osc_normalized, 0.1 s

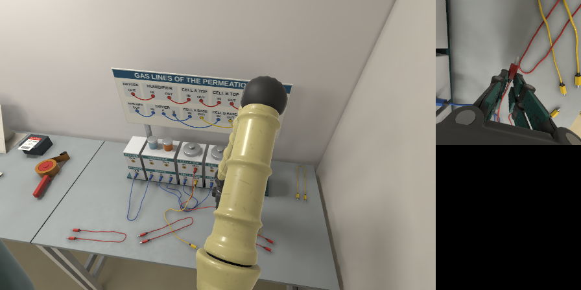R 588 -447 932, 1 1 -100, -85 53 0, 13. Camera -8 -194 1945, 69 -25 -68, -32 -95 3

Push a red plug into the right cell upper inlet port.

[0.000, 0.008, 0.123, -0.002, 0.003, 0.039, 0.88]
